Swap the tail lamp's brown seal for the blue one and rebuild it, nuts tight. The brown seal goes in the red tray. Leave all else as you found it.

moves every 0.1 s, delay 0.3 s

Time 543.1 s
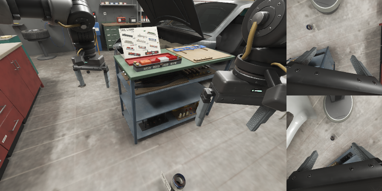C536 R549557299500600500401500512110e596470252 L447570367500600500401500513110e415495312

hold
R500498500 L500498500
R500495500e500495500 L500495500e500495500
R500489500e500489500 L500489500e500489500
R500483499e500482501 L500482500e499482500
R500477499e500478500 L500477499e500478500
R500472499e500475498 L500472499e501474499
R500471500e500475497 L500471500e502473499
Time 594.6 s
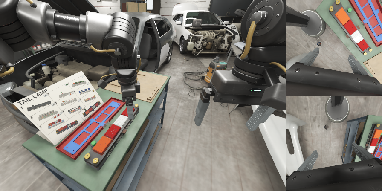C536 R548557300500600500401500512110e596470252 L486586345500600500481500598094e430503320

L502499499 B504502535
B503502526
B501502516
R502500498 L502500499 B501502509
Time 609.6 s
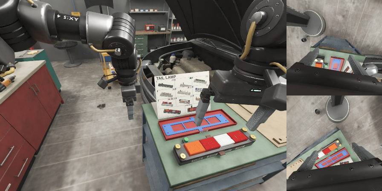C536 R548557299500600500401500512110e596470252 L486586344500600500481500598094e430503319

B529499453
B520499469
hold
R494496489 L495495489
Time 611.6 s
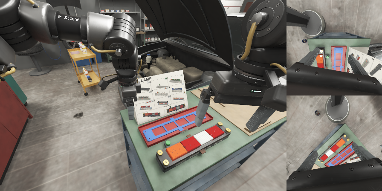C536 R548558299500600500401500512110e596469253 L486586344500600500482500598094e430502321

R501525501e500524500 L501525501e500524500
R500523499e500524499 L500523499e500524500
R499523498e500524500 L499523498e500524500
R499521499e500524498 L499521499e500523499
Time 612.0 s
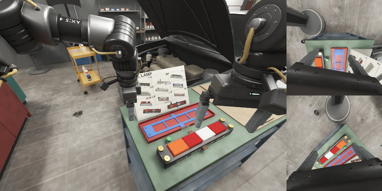C536 R549559299500600500401500512110e596470253 L487588345500600500482500598094e430503321

R500514500e499520496 L500514501e500517497
hold
hold
R500500499
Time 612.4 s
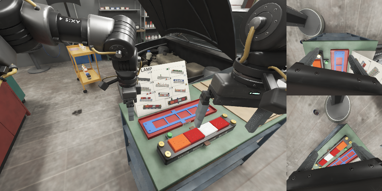C536 R549558299500600500401500512110e596470254 L486587345500600500481500598094e430503322

hold
hold
R505505506500515500460e510508514 L504504498500514500460e504495497
R511509512500532500460e521518528 L508506494500529500460e508494496
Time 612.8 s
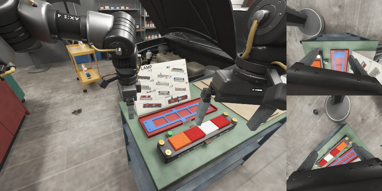C536 R549557299500600500401500512110e596470252 L487585345500600500481500598094e430503321

R518514519500550500460e530530542 L514509491500546500460e513494496
R523517524500559500460e527531540 L518511490500556500460e515496498
R525519526500565500460 L519513489500562500460e517497498
R524520526500567500472 L518513488500564500473e518496497
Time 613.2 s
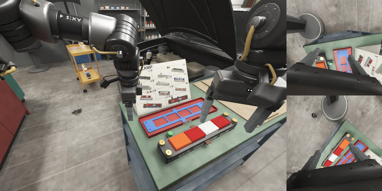C536 R551559302500600500407500537084e600473257 L489587343500600500505500600084e432502320

R522519525500567499500 L516512487500563500500
R522518524500567499500 L517511487500563500500
R524518525501568499500 L518512488500564500500
R525519526501567500500e510518514 L519513489500563500500e520497496
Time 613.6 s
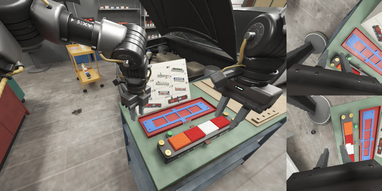C536 R560566311500600500465500594036e608483269 L495592339499600500574501567036e438500319

R524520526501567500500e509517514 L519513488500564499500e521496494
R523519525500567500500e508517514 L518512488500563499500
R522518525500567500500e506515513 L517512487500563499500
R523518525500567499500e505516513 L517512488500563500500
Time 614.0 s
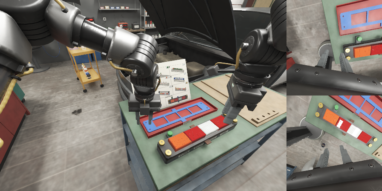C536 R569573321500600500550500587036e612490275 L502596334499600500600501491036e446499318

R524519526501567499500e505518514 L518513488500564500500
R524519526501567499500e507521515 L519513489500564500500
R524519526501567500500e507521515 L519512488500564500500
R523519525500567500500e505522515 L518512488500564500500e522502494
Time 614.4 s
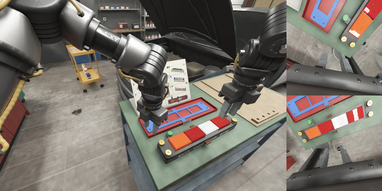C536 R578580331500600499598500518036e614496281 L509601330500600500561500421036e454498315

R523519525500567500500e504522515 L518512488500563500500e518508500
R523519525500567499500 L517513488500563500500e515513504
R523519526500568499500e500520515 L518512488500564500500e515514505
R523519526500566499500e497516514 L518513488500563500500e515514504
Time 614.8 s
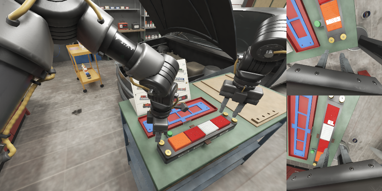C536 R586587340499600499577500436036e616504286 L515606326500600500483500402036e463498312

R523518526501566499500e496517514 L518512488499561500500e516512502
R524518525501567499500e496521516 L516512489499557500500e514514503
R523518525501568500500e496525517 L512510492500544500500e511512503
R523519526500568500500e491521517 L507510495500528500500
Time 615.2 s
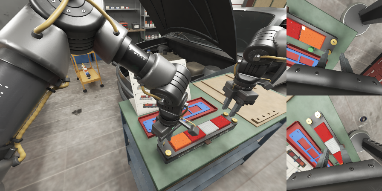C536 R595595350500600499501499400036e616512292 L522611321500600500416500446036e469503313

R523519526500566500500e488521518 L503506498500513500500
R523518526500566499500
R523518525500567499500e483527520
R523518525500567499500e475529524
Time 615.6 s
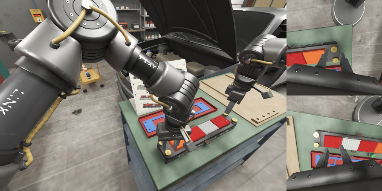C536 R604602359499600499423499436036e614520298 L526615318500600500400500495036e474507314

R523519525500566499500e469532525
R522519524500562499500e464533525
R516515519501546499500e472528518
R510511512501529499500e480522511
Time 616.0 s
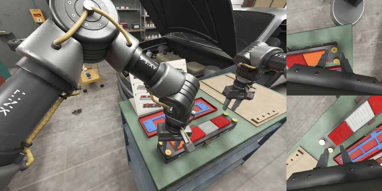C536 R613608369500600499401500517036e607529307 L527615318500600500400500497036e475508314

R504506505501513500500
R502503501
hold
hold
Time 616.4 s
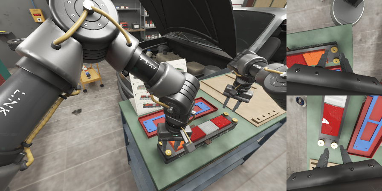C536 R619614375500600499426500567035e596540314 L527615318500600500400500496036e475508314

hold
hold
hold
R500507500 L500508500
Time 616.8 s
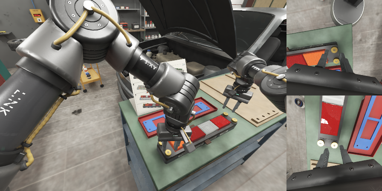C536 R619614375500600500426500568035e595542315 L527615318500600500400500496036e475508314

R500515501 L499515501
R500522501 L499522501
R500523501 L500522502e502518510
R500520500 L500520500e501520511
R500515500 L500515500e499518510
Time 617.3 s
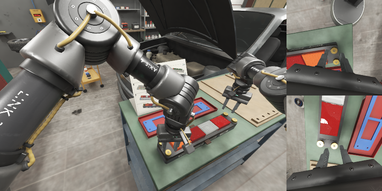C536 R619617375500600500426500568035e596544315 L526617318500600500400500496036e475510315

R500508500 L499508499
hold
L500500500
hold
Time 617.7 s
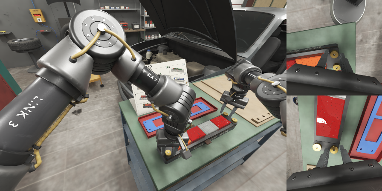C536 R619624375500600500426500568035e596548315 L526625318500600499400500496036e476516318

hold
R500500500500500500465 L500500500500500500464
hold
hold
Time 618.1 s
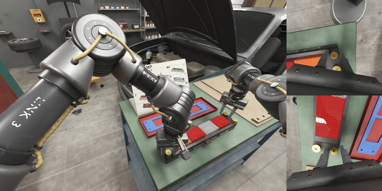C536 R619625375500600500426500568035e596549315 L526625319500600500400500496036e476517319

hold
hold
hold
hold
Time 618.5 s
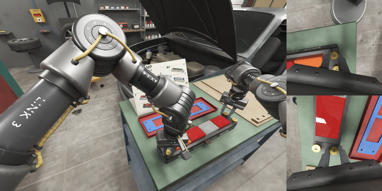C536 R619625375500600500426500568024e596549315 L526626319500600500400500496023e476517319

hold
R500500500500488500500 L499500499500488500500
R500500500500466500500 L499500499500466500500
R500500500500446500500 L499500499500446500500
R500500500500438500500e505491497 L500500499500437500500
R500500500500436500500e502498500 L500500499500435500500
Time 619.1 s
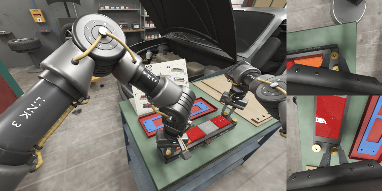C536 R619625375500600500424500565023e596549315 L526626319500600500400500493023e476518319

R500500500500436500500e499500500 L500500500500435500500
R500500500500436500500e502500501 L500500500500435500500
R500500500500437500500e501501501 L500500500500437500500
R500500500500436500500e500500500 L500500500500436500500
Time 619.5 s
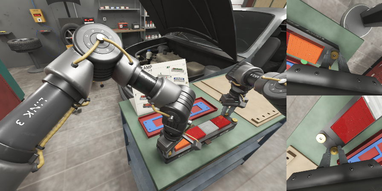C536 R619625375500600500400500498023e599545314 L526626318500600500431500428023e474522323

R500500500500436500500e502501501 L500500500500436500500
R500500500500436500500e499501500 L500500501500436500500
R500500500500436500500e500501500 L500500501500436500500
R500500500500436500500e501500500 L500500501500436500500
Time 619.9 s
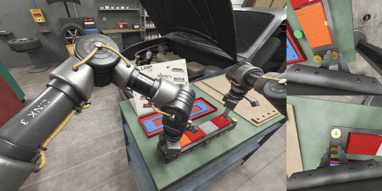C536 R619625375500600500434500425023e599545314 L526626318500600500507500400023e472528325

R500500500500436500500e501500500 L500500501500436500500e499507502
R500500500500436500500e501499500 L500500501500436500500e500501500
R500500500500436500500e500501500 L500500501500436500500
R500500500500437500500e500499500 L500500501500436500500e501496498
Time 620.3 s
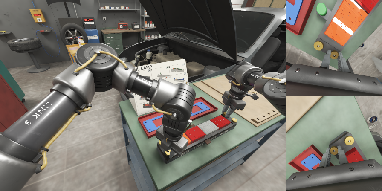C536 R619625375500600500511500401023e599545314 L526625318500600500578500438023e470533328

R500500500500436500500e501501500 L500500501500436500500
R500500500500436500500e499500500 L499500501500437500500e500499499
R500500500500436500500e500499500 L499500501500436500500e499501500
R500500501500436500500e499498499 L499500501500436500500
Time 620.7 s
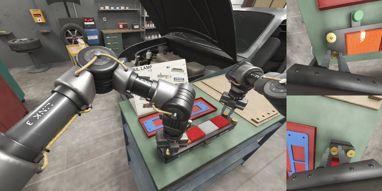C536 R619625375500600500581500441023e599545314 L526626318500600500599500516023e470534328

R500500501500436500500e499499500 L499500501500436500500e500497499
R500500501500436500500e499498499 L499500500500436500500
R500500501500436500500 L499500500500436500500e501495498
R500500500500435500500 L498500500500435500500e500500500
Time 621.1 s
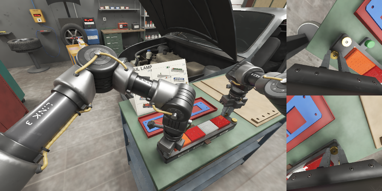C536 R619625375500600500598500519023e599545314 L526626318500600500556500583023e470534328

R500500500500436500500 L499500500500436500500
R499500500500449500500 L498500499500449500500
R499500500500471500500 L498500499500471500500
hold
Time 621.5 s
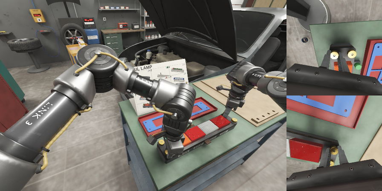C536 R619625375500600500552500586023e600543313 L527625319500600500476500597023e471533328

hold
R499500500500500500500
hold
R499500500500500500511 L499500499500501500511
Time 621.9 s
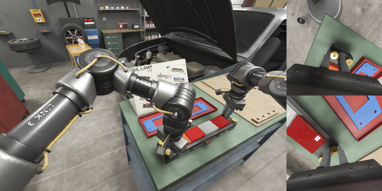C536 R619625375500600500508500600023e600543313 L526626319500600500435500576023e470536329

hold
hold
R500499500
R500499500500504500500e497508503 L500499500500504500500
R500500500500523500500e493513505 L500499500500523500500e501492497
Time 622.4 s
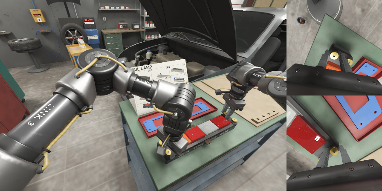C536 R619625375500600500508500600034e600543313 L526626318500600500435500576034e470536328

R500500500500545500500 L500500500500545500500
R500500500500561500500 L500500500500561500500
R499499500500565500500e490511505 L499500499500565500500e503485494
R499500500500565500500e495505502 L499499500500565500500
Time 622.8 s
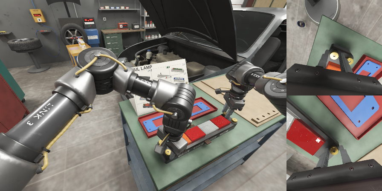C536 R619625375500600500525500597034e599545314 L526625318500600500449500586034e470535328

R500500499499565500500e499500501 L500500500500565500500
R500500499500565500500e501500500 L500500499500565500500
R500500500500565500500e500501501 L500500499500566500500
R500499500500565500500e501499500 L500500500500565500500
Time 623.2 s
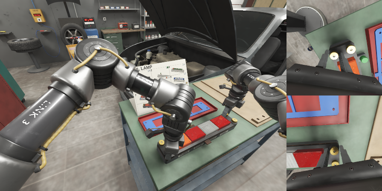C536 R619625375500600500588500547034e596550315 L526625319500600500529500596034e471529326

R500500500500565500500e500500500 L500499501500565500500
R500500500500565500500e501499499 L500500500500565500500
R500500500500565500500e501500500 L500499500500566500500
R500499499500565500500e500499500 L500500500500565500500e504491493
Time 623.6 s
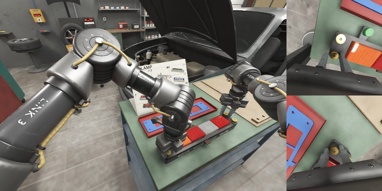C536 R619625375500600500594500465034e595550316 L526626318500600500591500541034e473524324

R500499500500565500500e500500500 L500499500500565500500e501495497
R500500500500565500500e500499500 L499500500500565500500e500499500
R500500500500565500500e499499500 L499500500500565500500e499500500
R499500500500565500500e499500500 L500500500500565500500e500500500
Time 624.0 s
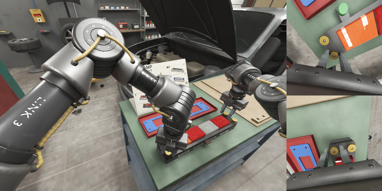C536 R619625375500600500536500407034e596549316 L526625319500600500591500459034e475519320

R500500499500565500500e499500500 L500500499500565500500e499500500
R500500499500565500500e499500500 L501499500500565500500e499500500
R500500499500566500500e500499500 L500500500500565500500e499500500
R499500500500566500500e500499500 L500500500500565500500e499500500
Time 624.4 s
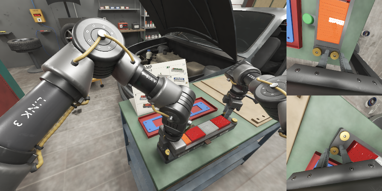C536 R619625375500600500454500411034e596549315 L526625319500600500530500405034e475519320

R500499500500565500500e500499500 L499500500500565500500e499499500
R500499500500565500500e499500500 L500500500500565500500e499500501
R500500500500565500500e499501500 L500500500500566500500e500500500
R499500500500565500500e498502502 L500500500499565500500
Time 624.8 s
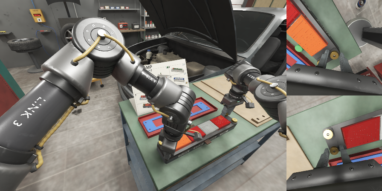C536 R619625375500600500403500476034e596549315 L526625319500600500449500414034e475519320

R500500500500561500500 L500500500500561500500
R500499500500542500500 L500499500500541500500
L499500499500520500500
hold
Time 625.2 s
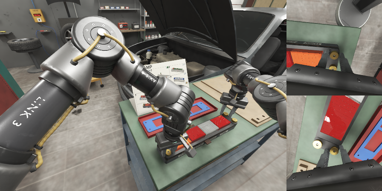C536 R619625375500600500417501556034e595550316 L526625319500600500402500481034e475519320

hold
L500500500
R500500500501500500466 L500500500500500500466
hold
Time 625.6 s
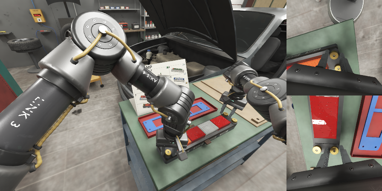C536 R619625375500600499435501576034e593552317 L526626319500600500400500508034e476516318

hold
hold
hold
hold
R500500500499487500500e506492498 L500500500500487500500
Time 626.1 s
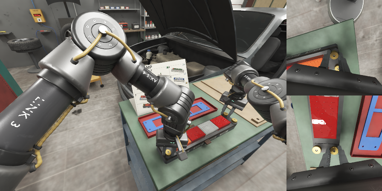C536 R619625375500600500435500576023e593553317 L526626319500600500400500508023e476517319

R500500500499465500500 L500500500500465500500
R500500500500445500500 L500500500500445500500
R500500500500436500500e514483494 L500500500500436500500
R500500499500435500500e508490496 L500500500500435500500
